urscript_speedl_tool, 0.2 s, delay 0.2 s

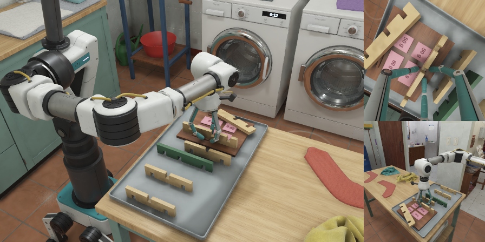R 61 822 940, 3 100 6, -48 6 -88, 31, tips 0 -24 199, 18 11 199, -18 10 199. Base. Camera 857, -2 62 78, 100 4 0

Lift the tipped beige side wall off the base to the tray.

speedl(in_tool([0.001, -0.008, -0.117, 0.01, 0.02, 0.09]), a=5)
rq_move(173)
set_thumb([0.000, -0.058, 0.000])
set_index([0.053, 0.027, 0.000])
set_middle([-0.051, 0.032, 0.000])
set_base([0.000, 0.000, 0.00])
